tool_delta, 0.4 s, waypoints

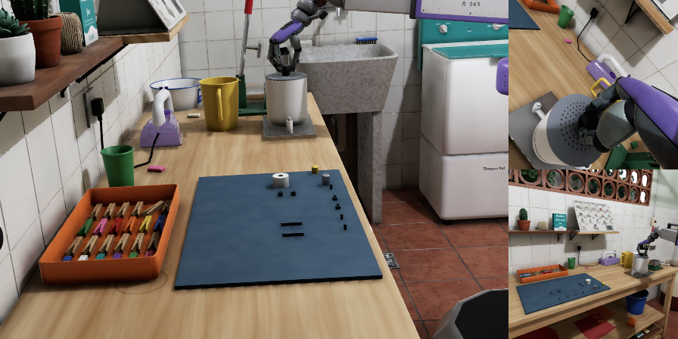R 73 322 1900, 0 100 0, -96 0 -29, 27, tips 16 24 122, 24 65 123, 7 66 123, -8 31 79, -18 32 70. Base. Camera 513, -2 32 95, 100 6 0

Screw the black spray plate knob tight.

R499499501501500606482t502518495i498491498m499492498r500499496l501499496 B500500500
